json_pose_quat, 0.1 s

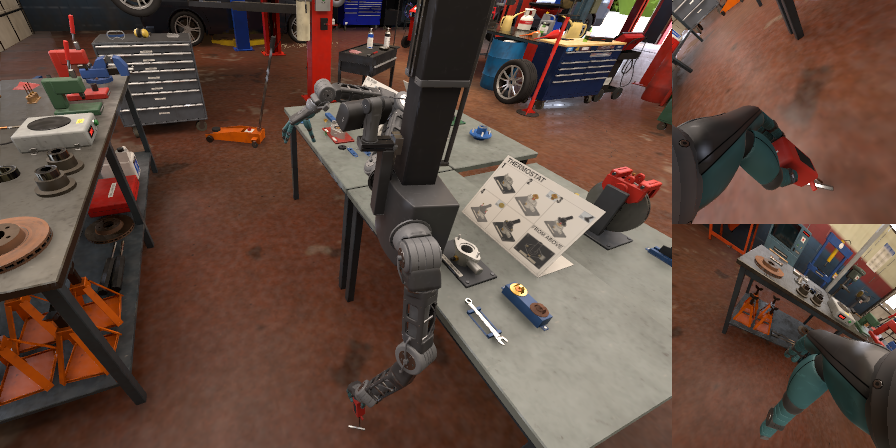R 353 -417 1094, 0 0 -100, 100 0 0, 96, tips 15 -12 123, 21 106 124, 4 106 125, -13 107 122. L 145 285 195, -7 20 -98, -32 92 22, 36, tips 15 -21 124, 21 -71 125, 4 -72 125, -12 -64 122. Base. Camera 382 858 1670, -12 -77 -63, -99 12 4
{"right": {"position": [0.353, -0.417, 1.094], "rotation": [0.001, -0.707, -0.707, 0.000], "gripper": 0.096, "thumb": [0.015, -0.012, 0.123], "index": [0.021, 0.106, 0.124], "middle": [0.004, 0.106, 0.125], "ring": [-0.013, 0.107, 0.122]}, "left": {"position": [0.145, 0.285, 0.195], "rotation": [0.018, 0.167, -0.980, -0.108], "gripper": 0.036, "thumb": [0.015, -0.021, 0.124], "index": [0.021, -0.071, 0.125], "middle": [0.004, -0.072, 0.125], "ring": [-0.012, -0.064, 0.122]}, "base": [0.000, 0.000, 0.000]}

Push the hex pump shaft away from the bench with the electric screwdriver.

{"right": {"position": [0.354, -0.418, 1.095], "rotation": [0.000, -0.707, -0.707, 0.000]}, "left": {"position": [0.168, 0.274, 0.195], "gripper": 0.021, "thumb": [0.019, -0.060, 0.109], "index": [0.020, -0.046, 0.117], "middle": [0.005, -0.058, 0.120], "ring": [-0.012, -0.065, 0.122]}}
